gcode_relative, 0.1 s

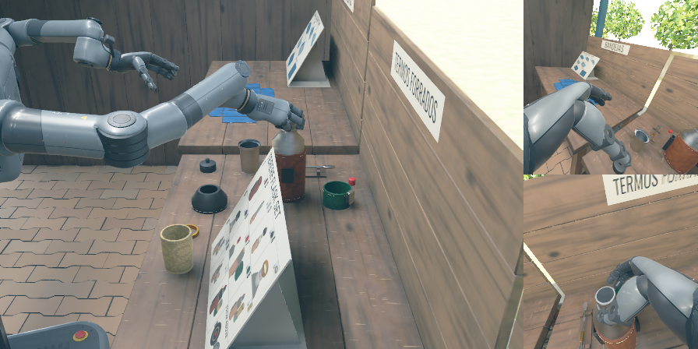R 794 -65 235, 53 52 -67, 71 -71 1, 53, tips 17 12 124, 27 81 125, 6 81 125, -13 41 65. L 512 242 294, 65 -48 -59, -67 -73 -14, 96, tips 17 13 122, 29 -106 123, 6 -107 125, -18 -107 121. Base. Camera 323 -1299 750, 27 85 -46, 95 -31 -1

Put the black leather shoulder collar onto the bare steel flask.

T1 G91 G1 X-7.6 Y-7.1 Z10.1 A0.0 B0.0 C0.0 S52.2
